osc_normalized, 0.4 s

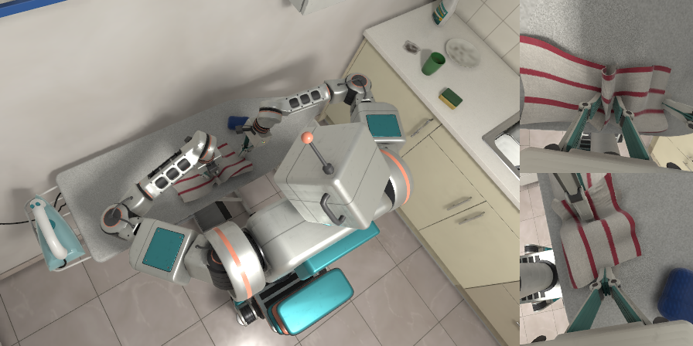R 447 -18 898, -1 31 -95, 100 2 0, 0. L 427 135 901, 1 -16 -99, 6 -99 16, 33. Camera -42 426 2141, 28 -34 -90, -50 -85 17

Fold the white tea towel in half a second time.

[0.085, -0.026, 0.000, 0.000, 0.000, 0.000, 1.00, -0.001, -0.044, 0.003, -0.016, -0.002, 0.002, 0.43]
